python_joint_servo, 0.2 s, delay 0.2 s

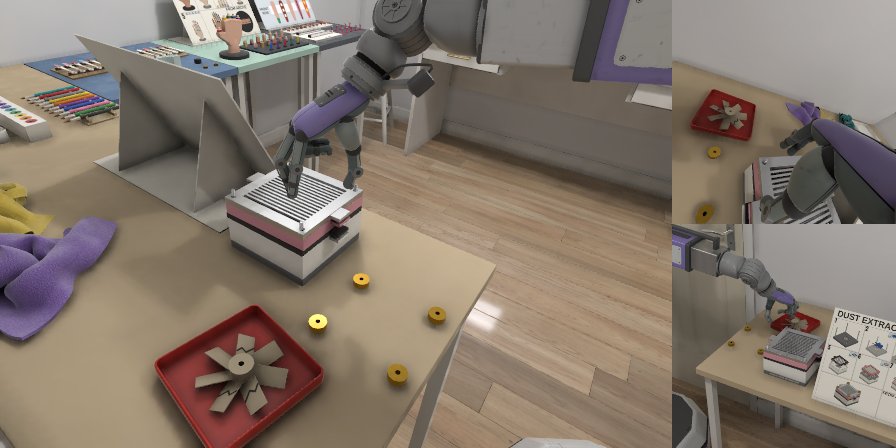R joints 1 83 77 33 -63 -58, 657 94 928, -4 4 -100, 66 75 0, 67, tips 15 7 122, 24 90 123, 6 88 123, -9 32 78, -18 32 71. Torso joints 695. Base. Camera 391 517 1216, 40 -71 -58, -85 -52 5
arm.servo_j([0.012, 1.450, 0.077, 0.574, -1.101, -1.011])
arm.gripper.move(0.067)
arm.move_thumb(0.015, 0.007, 0.122)
arm.move_index(0.024, 0.090, 0.123)
arm.move_middle(0.006, 0.088, 0.123)
arm.move_ring(-0.009, 0.032, 0.078)
arm.move_little(-0.018, 0.032, 0.071)
torso.move(0.695)
base.move(0.000, 0.000, 0.000)

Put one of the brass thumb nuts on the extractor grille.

arm.servo_j([-0.132, 1.422, 0.009, -0.039, -0.780, 0.124])
arm.gripper.move(0.044)
arm.move_thumb(0.015, 0.018, 0.122)
arm.move_index(0.024, 0.078, 0.123)
arm.move_middle(0.006, 0.076, 0.123)
arm.move_ring(-0.009, 0.031, 0.078)
arm.move_little(-0.018, 0.033, 0.071)
